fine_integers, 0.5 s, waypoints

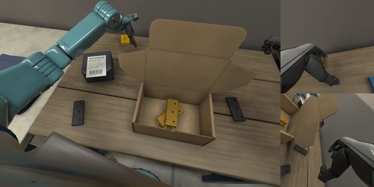R 539 -201 222, 42 4 -91, 41 89 22, 34, tips 15 13 109, 15 81 111, 7 44 74. L 686 289 62, 22 -36 -91, -86 -51 0, 56, tips 15 1 124, 16 -95 126, 6 -44 74. Base. Head 23 57. Camera 149 27 486, 50 21 -84, 39 -92 0
53915,-20122,22216,6382,26481,1930,3382,1483,1325,10916,1525,8053,11054,660,4361,7395,68596,28898,6230,24977,-14248,5534,5585,1522,143,12447,1551,-9525,12585,613,-4357,7390,0,0,0,3995,9985

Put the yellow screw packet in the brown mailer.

53923,-20115,22166,6382,26486,1931,3406,1546,1260,10975,1558,8063,11021,661,4350,7328,71394,35743,6074,25656,-15542,3164,5645,1531,216,12460,1555,-9545,12582,610,-4357,7401,5,-22,1,3991,9985
